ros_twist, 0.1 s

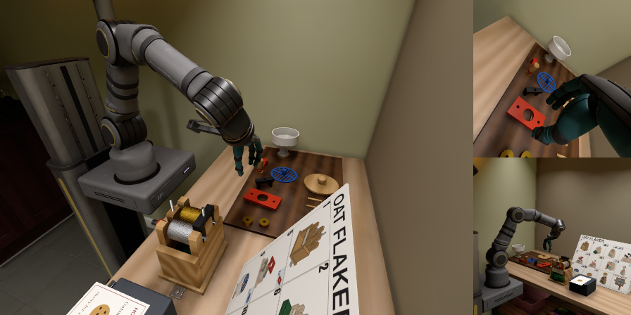R 465 -36 159, -1 1 -100, 26 96 1, 39, tips 12 14 105, 18 65 106, 4 65 105. Base. Camera 606 -464 453, -31 80 -51, 94 35 -2

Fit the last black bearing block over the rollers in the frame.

twist: {linear: {x: 0.024, y: 0.158, z: -0.072}, angular: {x: -0.01, y: -0.03, z: 1.14}}
gripper: {position: 0.039}
thumb: {thumb_x: 0.000, thumb_y: 0.000, thumb_z: 0.000}
index: {index_x: 0.000, index_y: 0.000, index_z: 0.000}
middle: {middle_x: 0.000, middle_y: 0.000, middle_z: 0.000}
cmd_vel: {linear: {x: 0.000, y: 0.000}, angular: {z: 0.00}}
